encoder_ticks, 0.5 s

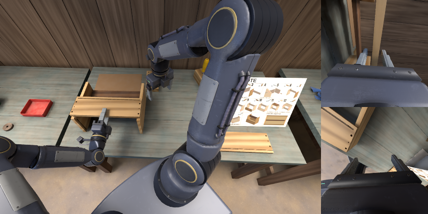R joints -7 14 -23 110 -17 53 -4, 392 -321 280, -1 1 -100, 0 -100 -1, 100. L joints 5 80 14 110 -35 -76 57, 519 -70 176, 77 -64 0, 0 0 100, 41. Torso joints 591. Base. Head -38 56. Camera 30 -44 833, 44 -34 -83, -61 -79 0
1966,2212,1792,3301,1852,2651,1999,100,2100,2954,2212,3296,1653,1183,2697,41,591,0,0,2048,1621,2685

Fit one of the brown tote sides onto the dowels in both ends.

1966,2212,1792,3300,1852,2651,1998,100,2101,2956,2212,3293,1649,1179,2698,1,591,0,0,2048,1622,2685
